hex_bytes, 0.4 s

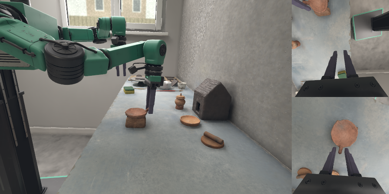R 21 221 562, -6 100 -3, -25 1 97, 28. L -120 113 758, 5 100 -3, -100 5 -1, 21. Camera 284, 1 29 96, 100 -3 0

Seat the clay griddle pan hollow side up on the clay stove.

8077F87CD8008008008D0800800800800800800BDA
